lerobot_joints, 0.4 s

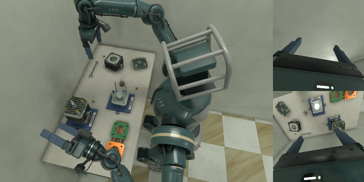R joints 148 8 -131 54 -30 106 -147, 468 -108 477, 0 0 -100, 0 100 0, 110. L joints 41 98 -19 136 9 -31 32, 459 302 492, 94 -21 28, -14 50 86, 110. Torso joints 354. Base. Camera 164 432 1016, 10 -53 -84, -98 -20 1
{"right_j1.pos": 147.8, "right_j2.pos": 7.6, "right_j3.pos": -130.9, "right_j4.pos": 53.8, "right_j5.pos": -29.7, "right_j6.pos": 106.4, "right_j7.pos": -146.8, "right_grip.pos": 100, "left_j1.pos": 41.5, "left_j2.pos": 97.6, "left_j3.pos": -18.7, "left_j4.pos": 136.1, "left_j5.pos": 8.8, "left_j6.pos": -31.1, "left_j7.pos": 31.5, "left_grip.pos": 100, "t1.pos": 353.9, "forward.pos": 0.0, "left.pos": 0.0, "turn_left.pos": 0.0}

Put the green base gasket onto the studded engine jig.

{"right_j1.pos": 147.8, "right_j2.pos": 7.7, "right_j3.pos": -130.9, "right_j4.pos": 53.9, "right_j5.pos": -29.7, "right_j6.pos": 106.4, "right_j7.pos": -146.8, "right_grip.pos": 100, "left_j1.pos": 42.9, "left_j2.pos": 88.0, "left_j3.pos": -34.2, "left_j4.pos": 134.3, "left_j5.pos": -14.8, "left_j6.pos": -8.9, "left_j7.pos": 4.1, "left_grip.pos": 100, "t1.pos": 354.1, "forward.pos": -0.1, "left.pos": -0.1, "turn_left.pos": 0.0}
